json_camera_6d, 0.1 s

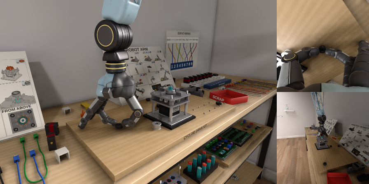R -64 108 552, 1 96 29, -98 -5 20, 17, tips 0 -23 158, 30 115 165, 0 17 160, -30 118 163. Camera 293, -1 -96 -29
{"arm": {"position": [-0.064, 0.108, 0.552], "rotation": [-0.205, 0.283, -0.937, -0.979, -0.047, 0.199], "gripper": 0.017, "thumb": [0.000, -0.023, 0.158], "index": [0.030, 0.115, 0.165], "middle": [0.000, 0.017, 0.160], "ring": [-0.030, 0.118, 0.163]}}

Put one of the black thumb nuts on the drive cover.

{"arm": {"position": [-0.062, 0.093, 0.550], "rotation": [-0.204, 0.283, -0.937, -0.979, -0.048, 0.199], "gripper": 0.002, "thumb": [0.000, -0.020, 0.157], "index": [0.030, 0.115, 0.165], "middle": [0.000, 0.012, 0.158], "ring": [-0.030, 0.119, 0.162]}}
